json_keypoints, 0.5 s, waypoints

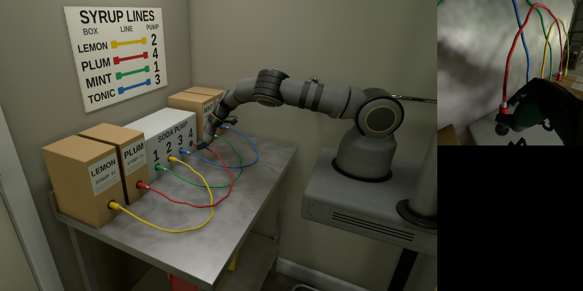R 635 -105 53, 70 -17 -69, -19 89 -42, 7, tips 16 24 104, 13 51 106, 5 38 53. Base. Camera 105 769 539, 41 -81 -43, -89 -45 0
{"arm": {"points": [550.7, -84.5, 136.2, 637.6, -117.3, 59.0, 632.4, -93.0, 47.6], "thumb": [16.0, 24.4, 104.3], "index": [12.9, 50.8, 106.0], "middle": [5.4, 37.9, 52.7]}, "base": [0.0, 0.0, 0.000]}

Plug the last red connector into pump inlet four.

{"arm": {"points": [527.5, -71.9, 127.1, 613.7, -118.7, 56.8, 613.8, -96.2, 46.4], "thumb": [12.6, 26.4, 104.3], "index": [13.3, 48.3, 104.8], "middle": [5.4, 36.9, 62.9]}, "base": [0.2, 0.0, 0.000]}
